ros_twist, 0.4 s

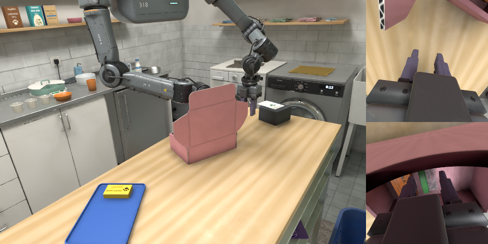R 308 39 48, 0 0 -100, -2 -100 0, 48. L 338 266 125, 0 0 -100, -97 -24 0, 35. Base. Camera 1127 -501 559, -80 44 -40, 50 86 -6

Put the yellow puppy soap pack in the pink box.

right_twist: {linear: {x: -0.006, y: -0.057, z: 0.142}, angular: {x: 0.00, y: 0.02, z: 0.11}}
right_gripper: {position: 0.072}
left_twist: {linear: {x: 0.000, y: 0.000, z: 0.000}, angular: {x: 0.00, y: 0.00, z: 0.00}}
left_gripper: {position: 0.035}
cmd_vel: {linear: {x: 0.000, y: 0.000}, angular: {z: 0.000}}
